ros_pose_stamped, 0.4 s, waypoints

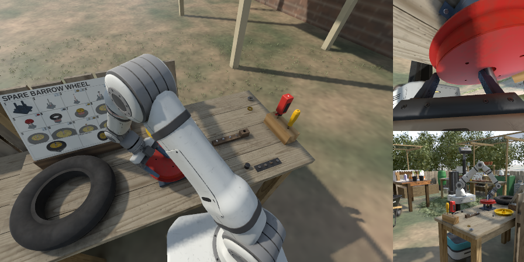R 379 238 122, -27 -59 -76, 85 -52 10, 81. Base. Head -7 49. Camera 1 140 757, 65 -8 -75, -13 -99 0
pose: {position: {x: 0.3794, y: 0.2381, z: 0.1217}, orientation: {x: 0.826, y: 0.443, z: -0.277, w: 0.210}}
gripper: {position: 0.0811}
base: {forward: 0.0000, left: 0.0000, turn_left: 0.000}
head: {pan: -0.128, tilt: 0.854}

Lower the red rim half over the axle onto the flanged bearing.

pose: {position: {x: 0.3814, y: 0.2365, z: 0.1203}, orientation: {x: 0.827, y: 0.441, z: -0.276, w: 0.214}}
gripper: {position: 0.0711}
